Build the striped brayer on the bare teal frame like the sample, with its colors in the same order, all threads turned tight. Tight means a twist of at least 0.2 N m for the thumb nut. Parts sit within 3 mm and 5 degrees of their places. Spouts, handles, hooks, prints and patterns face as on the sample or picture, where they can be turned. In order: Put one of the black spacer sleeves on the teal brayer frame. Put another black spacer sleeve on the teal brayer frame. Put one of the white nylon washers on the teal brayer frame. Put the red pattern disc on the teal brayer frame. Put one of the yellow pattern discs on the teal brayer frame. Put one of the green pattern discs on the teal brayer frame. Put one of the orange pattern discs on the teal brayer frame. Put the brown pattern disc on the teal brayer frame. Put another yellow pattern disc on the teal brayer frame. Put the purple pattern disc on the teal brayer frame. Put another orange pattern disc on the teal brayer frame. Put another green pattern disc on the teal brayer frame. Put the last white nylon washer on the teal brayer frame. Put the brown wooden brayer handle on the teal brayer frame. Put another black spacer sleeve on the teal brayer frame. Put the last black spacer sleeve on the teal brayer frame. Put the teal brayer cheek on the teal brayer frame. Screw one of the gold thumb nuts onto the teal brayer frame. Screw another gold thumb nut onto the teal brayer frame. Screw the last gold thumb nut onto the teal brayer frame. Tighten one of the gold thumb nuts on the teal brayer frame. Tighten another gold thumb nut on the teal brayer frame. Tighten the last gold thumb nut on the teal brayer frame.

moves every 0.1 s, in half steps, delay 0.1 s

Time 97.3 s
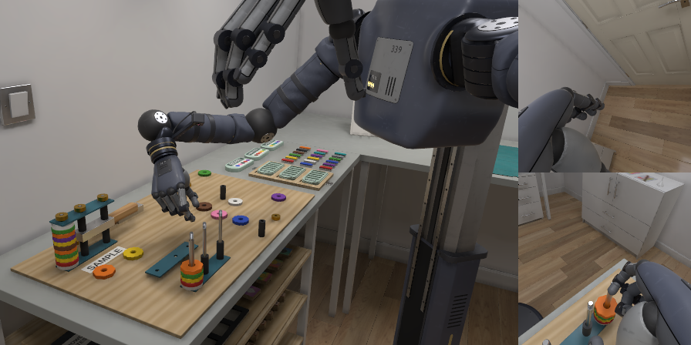C521 R470612467547588500500500400036t515512611i515582613m506544574r490540566l478539559e504580538 L509522343500600500596500529096t515512623i521394624m504394625r487393622l472396602e592524335

R493538602499514498500
R493538602499514498500
R493538602500514500500
R495538601502514499500
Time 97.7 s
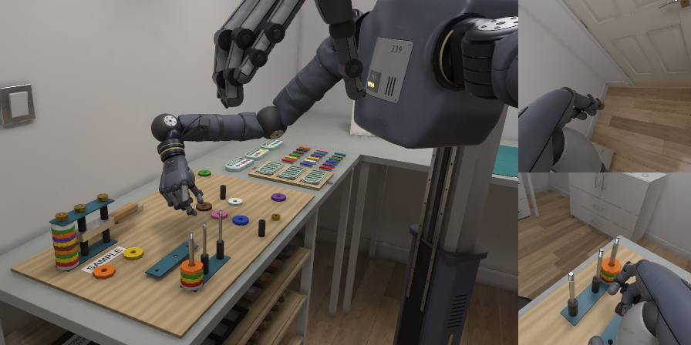C521 R469620488547588494489499401036t515512611i515582613m506544574r490540566l478539559e512581554 L509522343500600500596500529096t515512623i521394624m504394625r487393622l472396602e592524335

R493538602502514499500
R493536602500514500500
R495536601500514500500
R495538601500514500500
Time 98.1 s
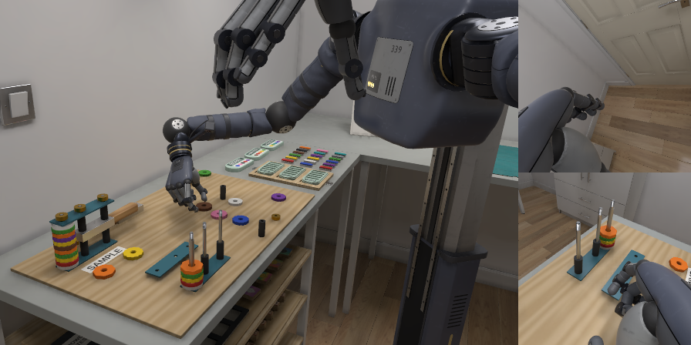C521 R468628510546588490479500402036t515512611i515582613m506544574r490540566l478539559e520580566 L509522343500600500596500529096t515512623i521394624m504394625r487393622l472396602e592524335

R493538602500514500500
R493536600500514500500
R495534595502514499500
R496532584502512499500
